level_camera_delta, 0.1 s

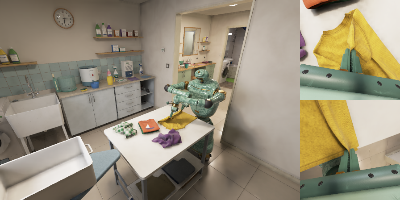R 391 792 1540, -21 95 24, -58 -32 75, 2. L 210 748 1287, -32 94 -9, 15 15 98, 3. Base. Camera 1637, -1 40 92, 100 2 0

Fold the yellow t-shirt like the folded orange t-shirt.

R504505495503500502499 L506515491499505499499 B500500500
